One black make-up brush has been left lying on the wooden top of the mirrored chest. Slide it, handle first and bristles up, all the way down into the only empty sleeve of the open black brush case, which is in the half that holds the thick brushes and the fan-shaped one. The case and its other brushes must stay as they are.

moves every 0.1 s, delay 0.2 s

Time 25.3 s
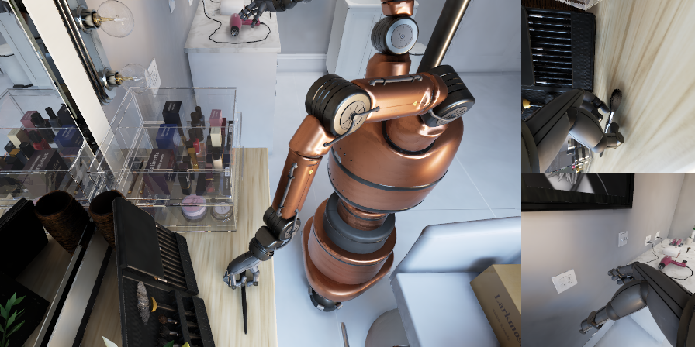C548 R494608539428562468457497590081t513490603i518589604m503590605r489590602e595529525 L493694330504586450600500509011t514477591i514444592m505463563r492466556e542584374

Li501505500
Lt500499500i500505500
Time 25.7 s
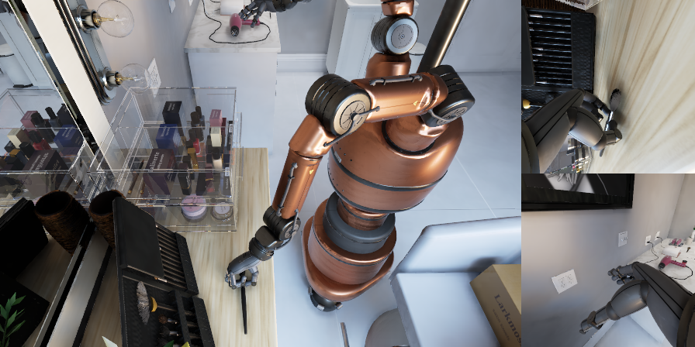C548 R494608539428562468457497590081t513490603i518589604m503590605r489590602e595529525 L493694330504586450600500509004t514473591i515450592m505463563r492466556e542584374

Lt500500499i500501499
Lt501497498i501503498m500500498r500500499
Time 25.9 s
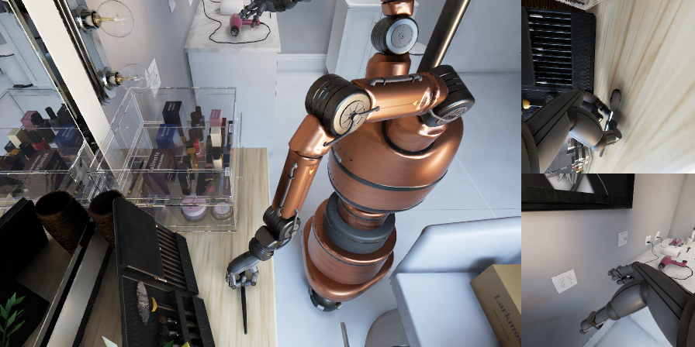C548 R494608539428562468457497590081t513490603i518589604m503590605r489590602e595529525 L493694330504586450600500509003t514473591i515452592m505463563r492466556e542584374

Lt501494496i501505496m500500497r500500497
Lt501496498i501504498
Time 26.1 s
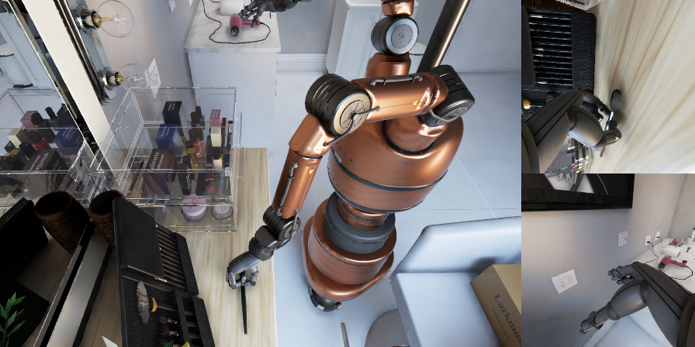C548 R494608539428562468457497590081t513490603i518589604m503590605r489590602e595529525 L493694330504586450600500509002t514473591i515453592m505463563r492466556e542584374

Lt500499499i500502499m500500497
Lr500500498
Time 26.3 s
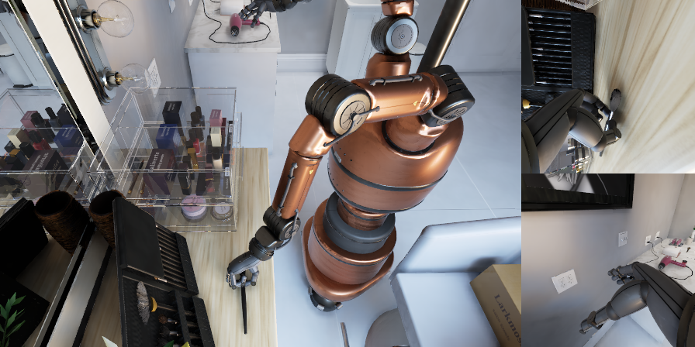C548 R494608539428562468457497590081t513490603i518589604m503590605r489590602e595529525 L493694330504586450600500509001t514472590i516453591m505463561r492466554e542584374

Lm500500497r500500498
Lt500497499
